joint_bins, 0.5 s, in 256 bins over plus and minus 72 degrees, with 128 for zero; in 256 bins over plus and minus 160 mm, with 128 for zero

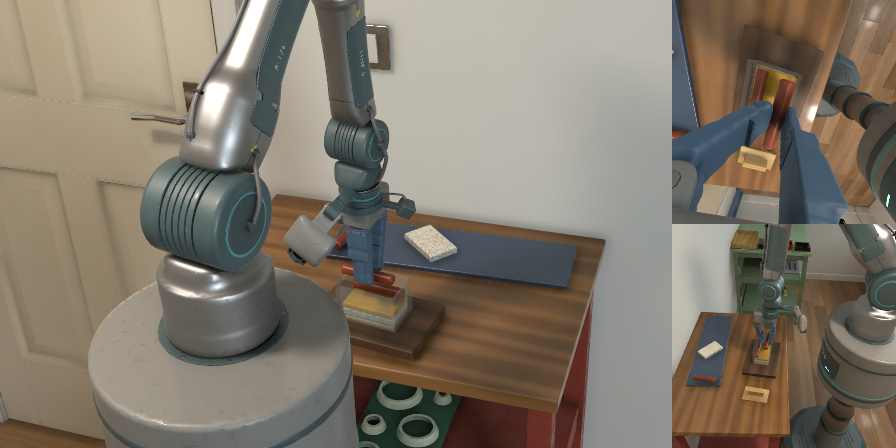R joints 25 37 137 2 5 -97, 353 -149 118, 0 0 -100, -94 34 0, 16. Torso joints 362. Camera -1108 -351 1165, 83 14 -54, 12 -99 -7

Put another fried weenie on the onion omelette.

128 130 128 129 126 127 43 128
